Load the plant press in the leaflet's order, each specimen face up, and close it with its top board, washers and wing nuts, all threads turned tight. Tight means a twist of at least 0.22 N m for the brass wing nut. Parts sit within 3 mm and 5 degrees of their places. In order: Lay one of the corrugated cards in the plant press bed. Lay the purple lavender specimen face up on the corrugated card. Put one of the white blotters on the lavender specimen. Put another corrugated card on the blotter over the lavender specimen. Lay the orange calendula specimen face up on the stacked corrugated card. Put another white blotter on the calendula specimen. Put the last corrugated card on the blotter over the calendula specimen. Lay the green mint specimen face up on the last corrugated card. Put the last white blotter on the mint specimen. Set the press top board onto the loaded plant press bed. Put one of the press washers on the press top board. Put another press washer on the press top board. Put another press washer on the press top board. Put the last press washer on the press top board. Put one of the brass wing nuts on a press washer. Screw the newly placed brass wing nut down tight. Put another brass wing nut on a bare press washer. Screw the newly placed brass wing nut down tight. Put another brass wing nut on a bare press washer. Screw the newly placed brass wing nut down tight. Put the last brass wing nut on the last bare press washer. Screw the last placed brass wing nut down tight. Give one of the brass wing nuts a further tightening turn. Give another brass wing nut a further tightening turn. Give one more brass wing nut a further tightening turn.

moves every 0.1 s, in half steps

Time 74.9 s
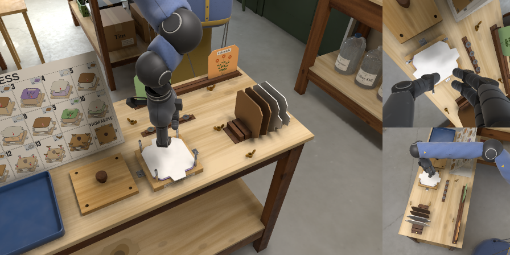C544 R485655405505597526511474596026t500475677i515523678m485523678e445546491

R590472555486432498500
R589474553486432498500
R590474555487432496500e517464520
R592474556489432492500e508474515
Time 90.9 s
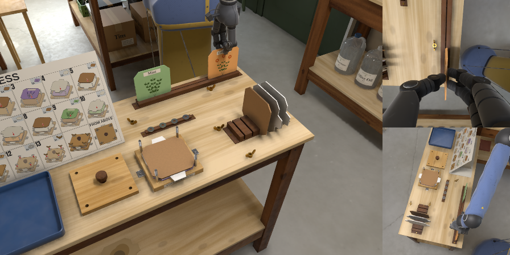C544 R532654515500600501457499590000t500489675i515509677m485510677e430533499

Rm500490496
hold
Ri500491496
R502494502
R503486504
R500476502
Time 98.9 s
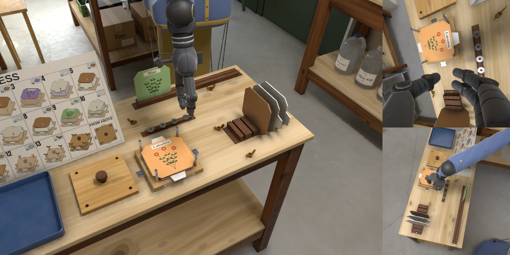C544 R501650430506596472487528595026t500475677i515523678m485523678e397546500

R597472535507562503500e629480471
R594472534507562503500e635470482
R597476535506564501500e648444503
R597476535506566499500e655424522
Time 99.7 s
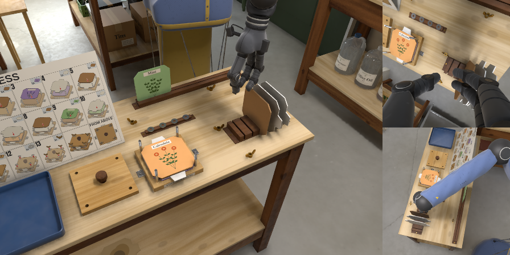C544 R541642443487598485570520569026t500475677i515523678m485523678e455526502

R596486533506558497500e617500522
R599488535504548497500e613504524
R597496535502534498500e600512518
R586504533500518498500
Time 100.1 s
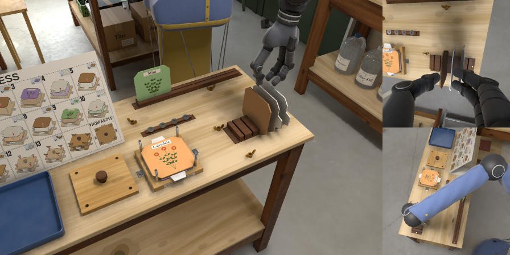C544 R561641449485599493588517544026t500475677i515523678m485523678e478526507

R565508524500508498500
R543508515
R522506509
hold
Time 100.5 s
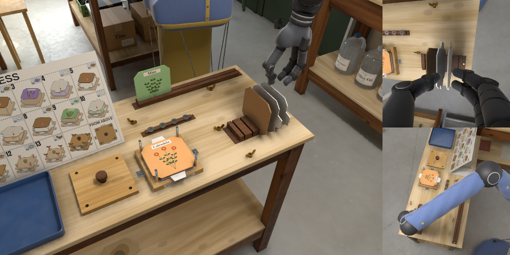C544 R569643452485599493589517543026t500475677i515523678m485523678e486529508

hold
hold
hold
R500502502t500505500i500495500m500496500
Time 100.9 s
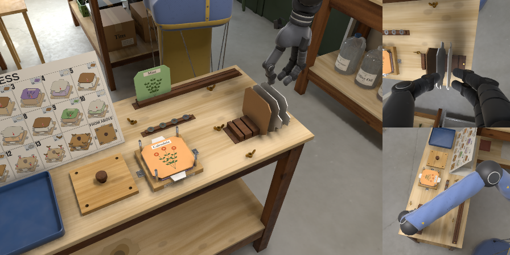C544 R569643452485599493589516543025t500475677i515523678m485523678e486529508

R500510502
R500520502t500505500i500495500m500496500
R500528502t500504500i500496500m500496500
R500530502t500502499i500499499m500499500
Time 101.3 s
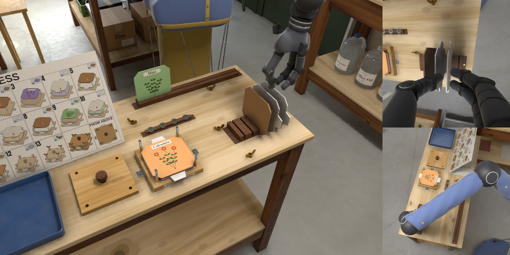C544 R568648452485599493589516543013t500482677i515517678m485518678e485531506

R502528502t500506498i500495498m500496499
R505524503t500502500i500499500m500499500
R505520505t500505498i500496499m500496499
R505514505t500508497i500493498m500493498
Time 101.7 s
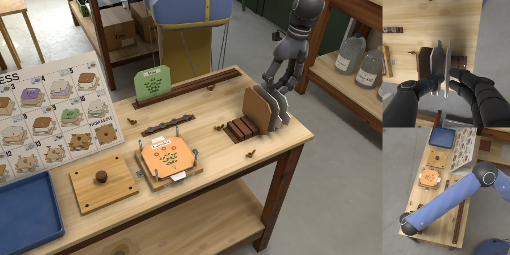C544 R569653452485599493589516543005t500486675i515514677m485515677e486535504

R505510505t500497501i500501501m500500501
Re512506502
Rt500493503i500505502
Rt500497501
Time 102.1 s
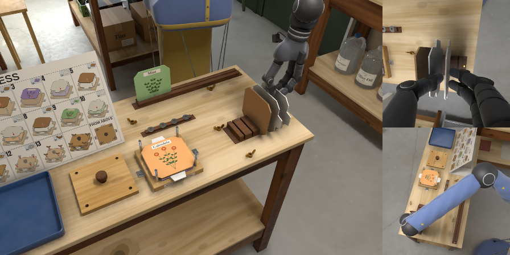C544 R569654452485599493589516543011t500482677i515516678m485515678e487535505

Rt500499500i500501500
R500498502t500505500i500495500m500496500
R500498502502500498500m500495500
R498498502505500491500t500505500i500495500m500495500
R496498501508500485500t500505500i500494500m500495500
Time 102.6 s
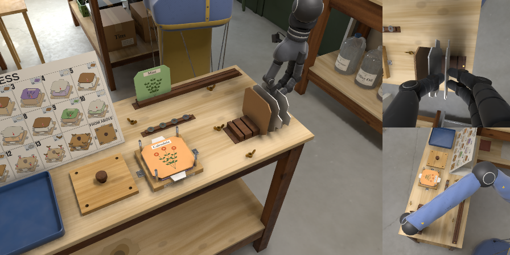C544 R570654452488599494589514543003t500486677i515512678m485511678e484535503

R494498499509500480500t500501500i500499500m500499500
R496496499507500483500t500506497i500496498m500496498
R498492500506500487500t500511494i500493496m500492496
R503480504505500493500t500514493i500490495m500489495
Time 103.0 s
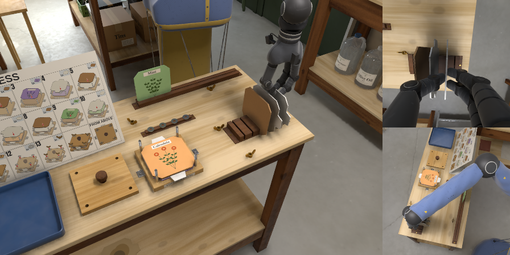C544 R569654452499600499590501544000t500489676i515510678m485510678e472538499

R503464504
R500440502i500490496
R498418500e501462522
R494394499e503448532
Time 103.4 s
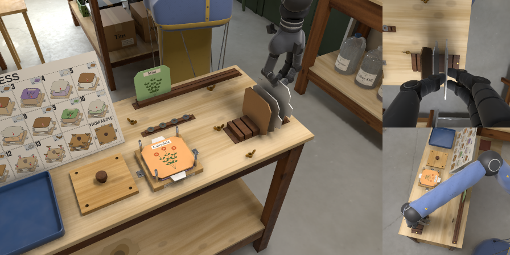C544 R568643451501600500590499544000t500489676i515509677m485510678e471532501

R490384500e504444538
R485376494e504442540
R478374491e507438545
R471374486e512426561
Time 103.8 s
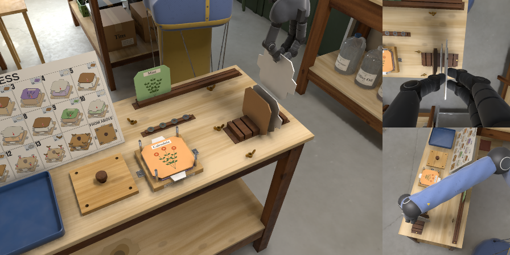C544 R565618450501600500590499544000t500489676i515509677m485510678e470519510

R463378484e510432561
R452384479500506498500e497448547
R439390471501514496500e483450543
R424406466503526491500e458460529
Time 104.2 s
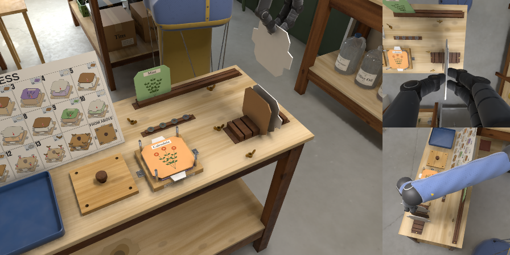C544 R555594445503600501592497540000t500489676i515509677m485510678e467505522

R417414463504534487500e435476508
R406422458503542483500e412494492
R404428457503544483500
R402442459503546483500
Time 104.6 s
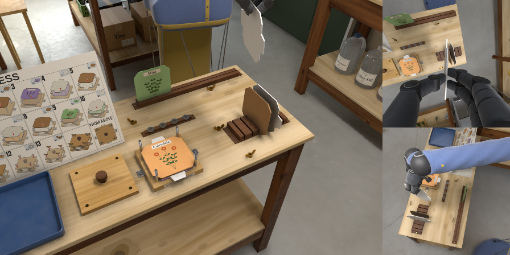C544 R536578436514599500598486513000t500489676i515509677m485510678e449501523

R407458460501546482500
R409488460499544482500
R409514462497542484500
R411534462496544485500
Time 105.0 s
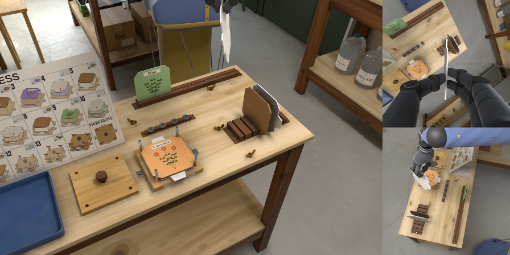C544 R516574428526596494595473481000t500489676i515509677m485510678e422508519

R411544462493544483500
R411554464493544483500
R411566464493546483500e365580493
R420580468491546483500t500512495m500489495e374582498
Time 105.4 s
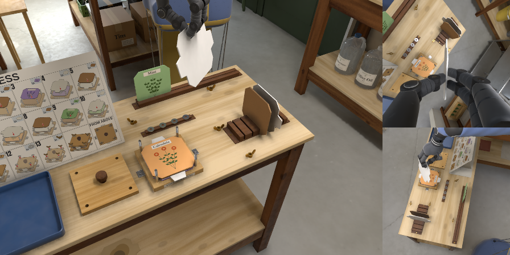C544 R497586419533592480580461454000t500489676i515509677m485510678e393522516

R433594474489542483500e387584500
R448606480488540486500e404586497
R459614484488538488500e422582496
R468620491488538490500e438578494
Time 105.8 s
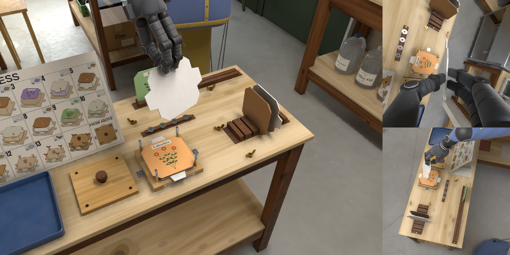C544 R484608413534587463559450436000t500489676i515509678m485509677e373538517

R477622494487536492500e452574491
R485620496487532492500e468568487
R492614499489526494500e479562483
R496602501493518495500e487556482
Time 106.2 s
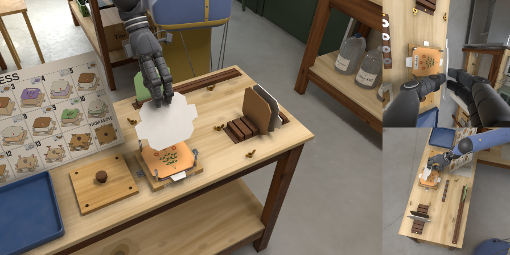C544 R480632411528581449539442429000t500489676i515509678m485509677e366551515

R500588502496510499500e495548483
R500564502e498536486
R502538502498502500500e495526493
R502520502e497516494
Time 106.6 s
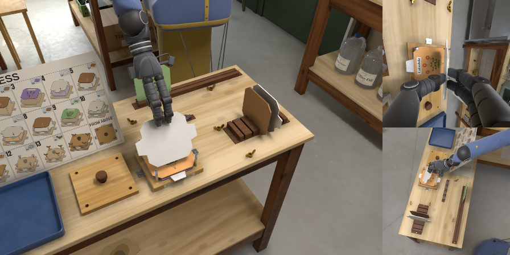C544 R480647410526580446535440428000t500489676i515509678m485509677e366558512

hold
hold
hold
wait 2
R502502500498498498500
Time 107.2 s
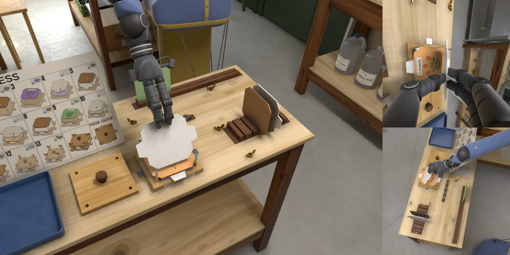C544 R480648410526580446535440428000t500489676i515509678m485509677e366559512

R503508495497498496500
R505514491495498497500
R506514487495496497500
R506510489
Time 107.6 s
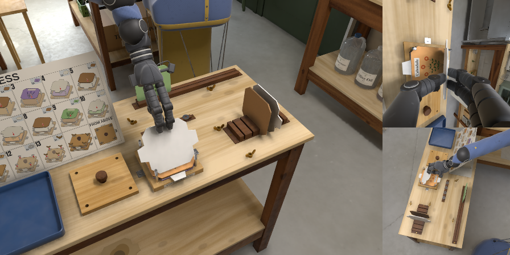C544 R481651408529578445535438430000t500489676i515509678m485509677e365562511

R505502493
R506498499498500498500
hold
hold
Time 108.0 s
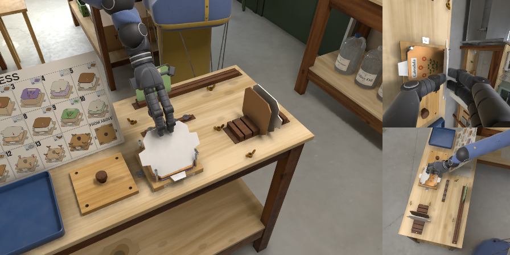C544 R481652407530577444535437431000t500489676i515509678m485509677e364563511

hold
Rt500506498i500495498m500494498
Rt500499500i500499500m500499500
Rt500499500i500501500m500502500
R501498504t500498500i500503500m500503500
Rt500497500i500504500m500504500
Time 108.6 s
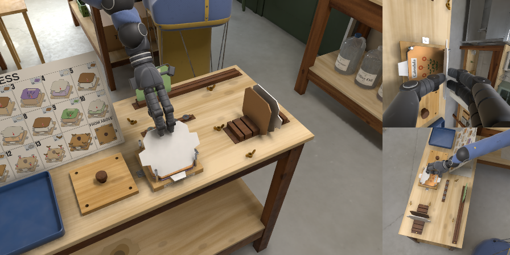C544 R481652407530577444535436431002t500487676i515511678m485512678e364563511

Rt500492500i500509500m500508500
Rt500489500i500511500m500510500
hold
Rm500505500
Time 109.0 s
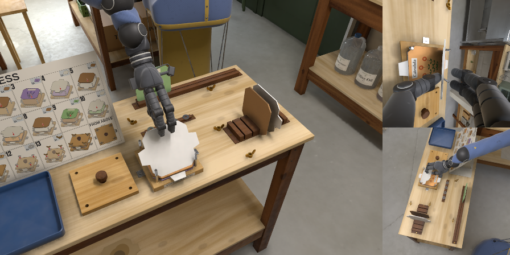C544 R481652407530577444535436431022t500476676i515522678m485521678e364563511

R502496502
R501500506
R496508513
R491520522
